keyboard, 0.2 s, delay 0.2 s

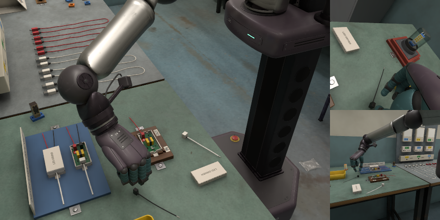R -66 557 461, 0 100 0, 81 0 -59, 9, tips 15 30 124, 15 64 126, 6 43 74, -10 40 66, -21 39 60. Base. Camera 615, 0 63 78, 100 0 0

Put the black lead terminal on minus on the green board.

> d1 f1
